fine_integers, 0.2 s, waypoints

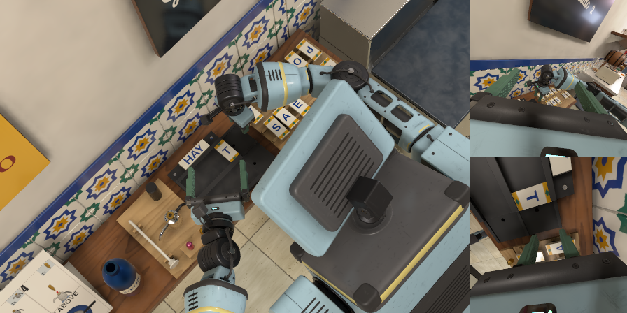R 600 -44 66, -1 0 -100, 100 -4 -1, 42. L 429 153 405, 72 -68 -12, -68 -73 10, 110. Base. Camera -101 394 1887, 33 -18 -93, -72 -69 -12
59976,-4437,6633,-22660,-21699,138,4172,42906,15261,40497,19008,-6467,16162,11000,0,0,0

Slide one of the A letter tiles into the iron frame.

60452,-5788,6629,-18456,-25379,122,4172,42895,15282,40480,19005,-6464,16161,11000,2,21,-1
